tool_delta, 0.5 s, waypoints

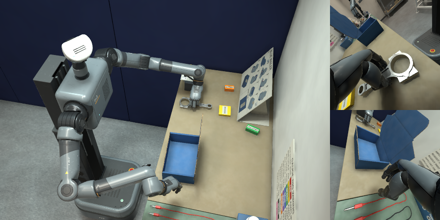R -17 1473 721, 0 100 0, 76 0 65, 32, tips 17 23 123, 26 71 125, 6 71 125, -15 71 121. L 143 1590 1372, 1 100 0, 21 0 98, 28, tips 17 -23 123, 25 -68 125, 6 -67 125, -13 -40 66. Base. Camera 2406, -2 77 64, 100 2 0

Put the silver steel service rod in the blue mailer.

R500500500500500500501t500500500i500501500m500501500r500500500 L501500473500500500485t503471491i499514496m500514495r500500494 B500500500
